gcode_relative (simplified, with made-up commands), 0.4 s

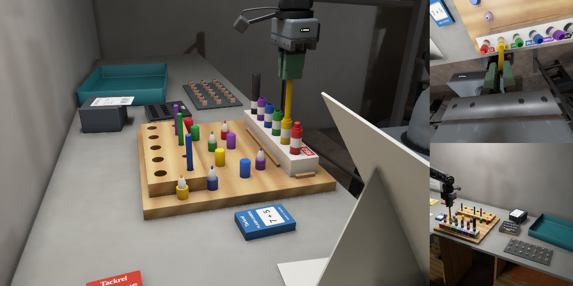R 352 -111 220, 0 0 -100, 6 -100 0, 11. Base. Camera 610 550 386, -14 -90 -42, -99 16 -2

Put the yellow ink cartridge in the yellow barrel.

G91 G1 X0.0 Y0.1 Z-23.8 A0.0 B0.0 C0.0 S0.0
